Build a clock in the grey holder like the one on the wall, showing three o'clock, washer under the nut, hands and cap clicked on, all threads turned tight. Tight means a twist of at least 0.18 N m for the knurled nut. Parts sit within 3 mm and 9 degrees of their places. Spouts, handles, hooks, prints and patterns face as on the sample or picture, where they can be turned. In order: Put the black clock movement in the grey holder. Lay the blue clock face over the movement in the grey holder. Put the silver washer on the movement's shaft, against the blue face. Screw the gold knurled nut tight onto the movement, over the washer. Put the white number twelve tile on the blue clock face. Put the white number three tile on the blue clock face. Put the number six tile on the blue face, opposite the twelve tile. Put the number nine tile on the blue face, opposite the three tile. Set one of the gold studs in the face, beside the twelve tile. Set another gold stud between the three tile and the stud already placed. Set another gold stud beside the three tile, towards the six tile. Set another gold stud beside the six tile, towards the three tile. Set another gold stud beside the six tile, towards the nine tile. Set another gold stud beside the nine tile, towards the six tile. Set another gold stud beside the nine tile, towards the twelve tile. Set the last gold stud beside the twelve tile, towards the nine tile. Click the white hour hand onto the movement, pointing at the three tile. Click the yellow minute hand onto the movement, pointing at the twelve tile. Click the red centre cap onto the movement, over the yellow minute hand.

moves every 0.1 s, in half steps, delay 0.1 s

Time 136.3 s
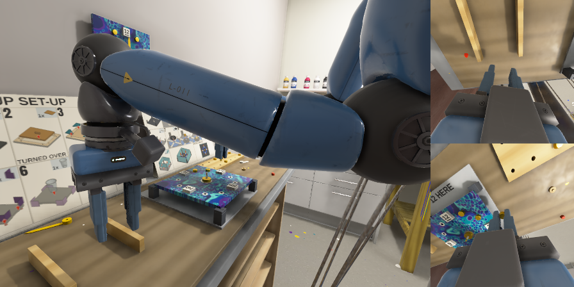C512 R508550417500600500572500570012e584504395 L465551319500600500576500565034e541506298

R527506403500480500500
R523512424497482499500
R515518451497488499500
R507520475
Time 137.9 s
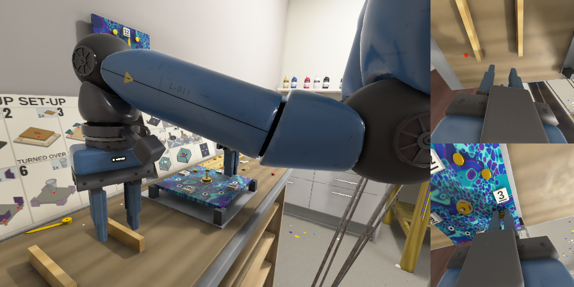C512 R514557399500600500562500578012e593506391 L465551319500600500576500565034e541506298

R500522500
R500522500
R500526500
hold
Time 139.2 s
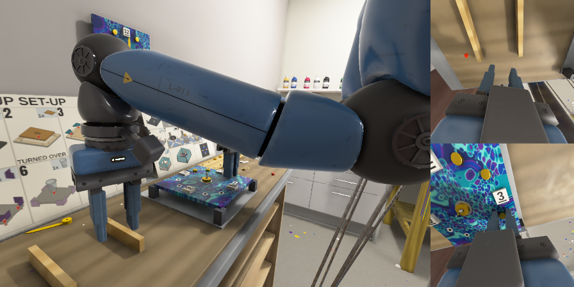C512 R514558399500600500562500578022e593506391 L465551319500600500576500565034e541506298

R500498500
R502486504
R501474513500502500500
R500476537500508500500
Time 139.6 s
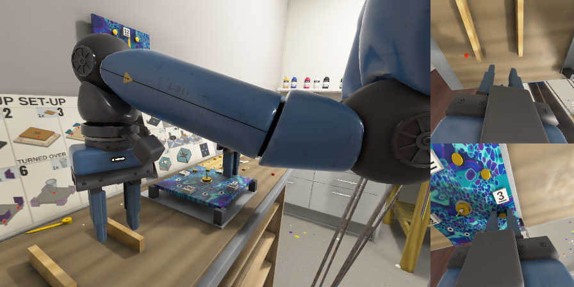C512 R514556400500600500562500578022e593506391 L465551319500600500576500565034e541506298

R500482563500516500500
R501488588499522498500
R499494604500528500506
R499500610500530500500
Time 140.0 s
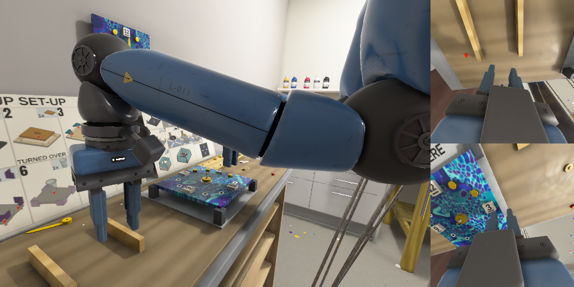C512 R514552416500600500572500569022e589505393 L465551319500600500576500565034e541506298

R498504613500530500500
R498508613502530499500
R500510612502528499500
R501514610502528499500
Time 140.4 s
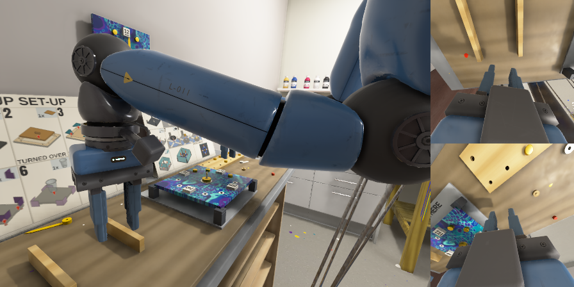C512 R514553440500600499586500551028e581503401 L465551319500600500576500565034e541506298

R499518604502528499500
R499522589502526499500
R498524570503520501500
R499526541501512502500
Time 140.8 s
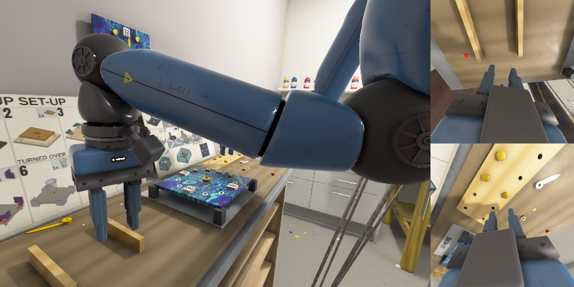C512 R514558461500600500595500533028e575500411 L465551319500600500576500565034e541506298

R500524517
R500514504
R500504500502500499500
hold
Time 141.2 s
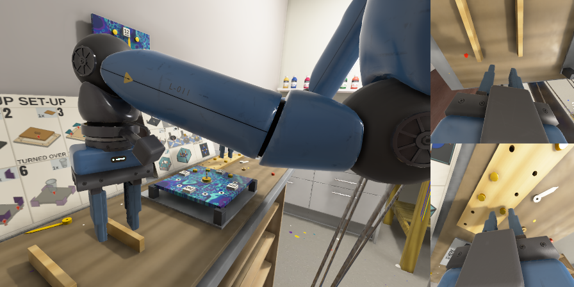C512 R514562465500600500596500529028e574499413 L465551319500600500576500565034e541506298

hold
R500508500
R501518497
R501520497
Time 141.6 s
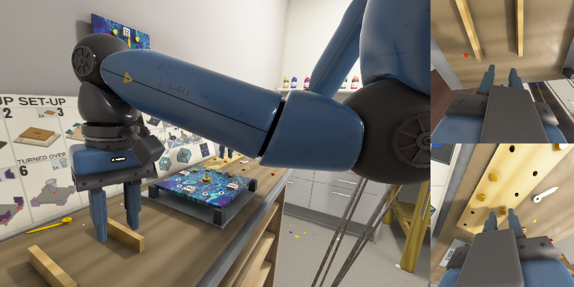C512 R514563465500600500596500529028e574499412 L465551319500600500576500565034e541506298

R502516499
R500508500
hold
hold
